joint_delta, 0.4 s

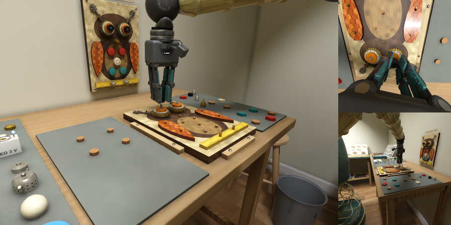R joints 123 40 61 107 -68 -78 -109, 706 -151 865, 0 0 -100, 23 97 0, 19. Torso joints 425. Camera 288 202 1008, 69 -64 -34, -67 -74 3

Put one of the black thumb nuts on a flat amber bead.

R497500498500497504495481
